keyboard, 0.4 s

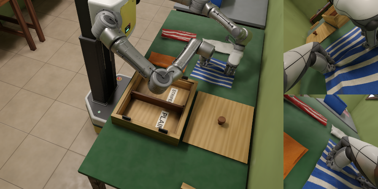R 392 1049 1109, 1 100 1, 43 -1 90, 0, tips 16 37 133, 24 51 134, 7 55 135, -11 51 131. L 533 1047 1037, 0 100 -1, 43 1 90, 0, tips 16 -38 136, 25 -52 135, 7 -55 136, -11 -52 131. Base. Camera 1064, 1 77 63, 100 -1 0

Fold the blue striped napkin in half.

R> x1 thumb 2 -1 2 index 2 3 1 middle 1 -2 2 L> thumb 1 -9 -4 index -1 6 -2 middle 1 3 -1
